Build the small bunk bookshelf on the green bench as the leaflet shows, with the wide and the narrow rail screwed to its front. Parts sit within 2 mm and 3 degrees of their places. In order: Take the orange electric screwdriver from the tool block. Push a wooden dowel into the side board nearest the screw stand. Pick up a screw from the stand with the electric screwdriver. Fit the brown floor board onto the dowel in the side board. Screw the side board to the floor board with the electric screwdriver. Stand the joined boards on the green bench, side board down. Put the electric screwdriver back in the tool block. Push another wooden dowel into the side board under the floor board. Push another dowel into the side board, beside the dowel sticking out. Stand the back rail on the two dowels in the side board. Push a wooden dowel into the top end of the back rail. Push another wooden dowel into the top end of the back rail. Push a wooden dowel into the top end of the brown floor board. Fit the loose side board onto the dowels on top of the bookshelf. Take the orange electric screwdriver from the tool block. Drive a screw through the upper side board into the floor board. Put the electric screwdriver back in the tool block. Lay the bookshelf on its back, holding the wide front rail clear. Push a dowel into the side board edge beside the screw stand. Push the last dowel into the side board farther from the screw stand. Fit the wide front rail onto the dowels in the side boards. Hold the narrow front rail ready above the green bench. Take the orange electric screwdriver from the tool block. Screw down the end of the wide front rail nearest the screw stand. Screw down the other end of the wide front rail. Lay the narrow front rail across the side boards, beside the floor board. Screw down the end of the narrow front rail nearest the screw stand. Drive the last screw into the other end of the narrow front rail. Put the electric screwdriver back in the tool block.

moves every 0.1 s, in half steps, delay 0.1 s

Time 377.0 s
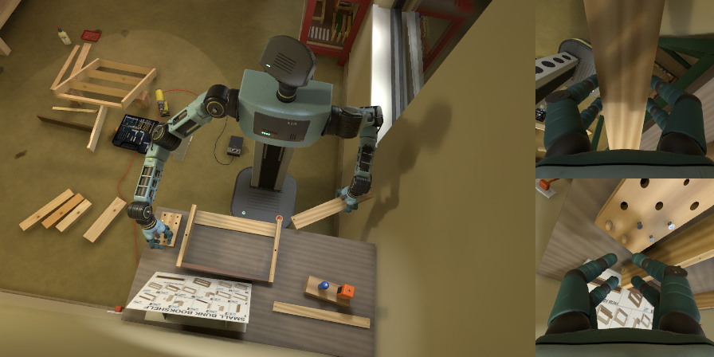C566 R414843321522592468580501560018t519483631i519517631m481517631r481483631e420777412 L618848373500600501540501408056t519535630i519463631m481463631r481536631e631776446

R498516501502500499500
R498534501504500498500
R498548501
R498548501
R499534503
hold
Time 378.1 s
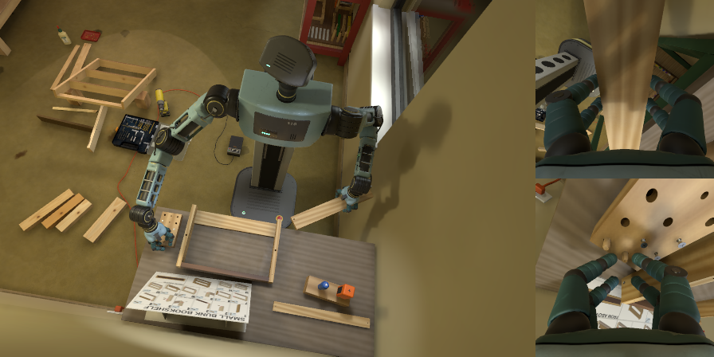C566 R413852321523593470580500560014t519485631i519515631m481515631r481485631e423780408 L618848373500600501540501408056t519535630i519463631m481463631r481536631e631776446

Rt500504500m500495500r500505500
Rt500504500i500495500m500495500r500504500
Rt500504500i500495500m500495500r500504500
Rt500505500i500495500m500495500r500505500
Rt500499500i500501500m500495500
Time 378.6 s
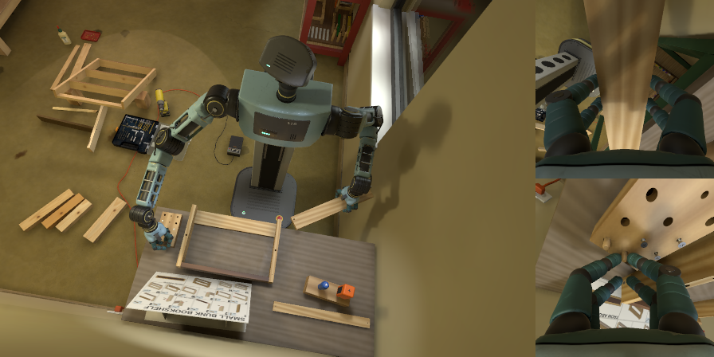C566 R413852321523593470580500560005t519489631i519510632m481508631r481490631e423780408 L618848373500600501540501408056t519535630i519463631m481463631r481536631e631776446

Rt500499500m500496500r500505500
Rt500503499i500497499m500499499r500501499
Rt500507498i500491497m500494497r500506497
hold
Ri500491496
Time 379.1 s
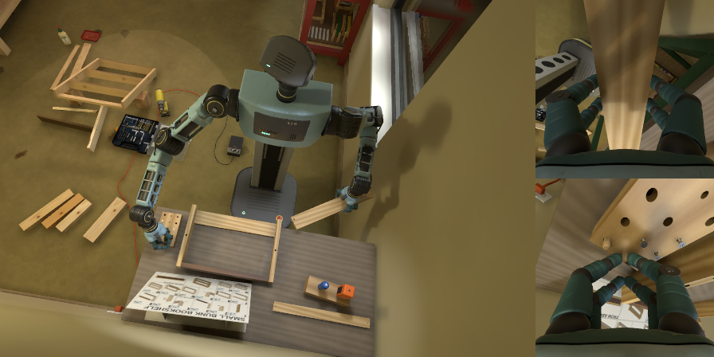C566 R413852321523593470580500560004t519490631i519510631m481506631r481493630e423780408 L618848373500600501540501408056t519535630i519463631m481463631r481536631e631776446

hold
hold
R501472502i500491497m500494497r500506497
R503446503
R517422506
